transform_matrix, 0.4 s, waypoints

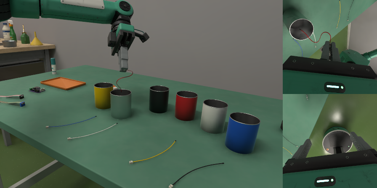R 576 46 222, 0 0 -100, 0 -100 0, 110. L 361 627 177, 1 -68 -74, 25 -71 65, 5. Camera 330 17 302, 13 93 -33, 99 -13 3
right matrix: 1.000 0.001 -0.002 0.576 0.001 -1.000 -0.001 0.046 -0.002 0.001 -1.000 0.222; gripper: 0.110
left matrix: 0.967 0.253 0.007 0.361 0.191 -0.712 -0.675 0.627 -0.166 0.654 -0.738 0.177; gripper: 0.005

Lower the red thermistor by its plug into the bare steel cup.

right matrix: 1.000 0.001 -0.001 0.576 0.001 -1.000 -0.001 0.046 -0.001 0.001 -1.000 0.222
left matrix: 0.967 0.253 0.008 0.363 0.182 -0.676 -0.714 0.639 -0.175 0.692 -0.700 0.131; gripper: 0.000
